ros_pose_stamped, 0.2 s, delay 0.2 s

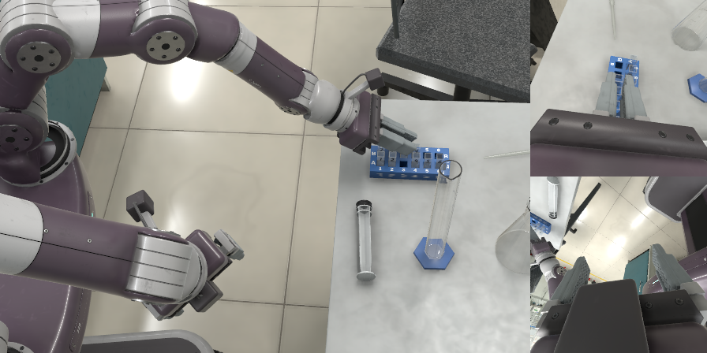R 343 -84 258, 5 38 -92, -79 -55 -27, 94. L 660 240 58, 81 -13 -57, -17 -99 0, 12. Camera 490 -488 1072, -6 56 -83, 99 -4 -10
right_pose: {position: {x: 0.3428, y: -0.0843, z: 0.2579}, orientation: {x: -0.877, y: 0.437, z: 0.065, w: 0.187}}
right_gripper: {position: 0.0940}
left_pose: {position: {x: 0.6600, y: 0.2399, z: 0.0581}, orientation: {x: 0.884, y: -0.075, z: 0.460, w: 0.037}}
left_gripper: {position: 0.0123}

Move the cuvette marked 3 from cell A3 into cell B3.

right_pose: {position: {x: 0.3427, y: -0.0844, z: 0.2579}, orientation: {x: -0.877, y: 0.437, z: 0.065, w: 0.187}}
left_pose: {position: {x: 0.6601, y: 0.2408, z: 0.0581}, orientation: {x: 0.884, y: -0.075, z: 0.460, w: 0.037}}
left_gripper: {position: 0.0263}
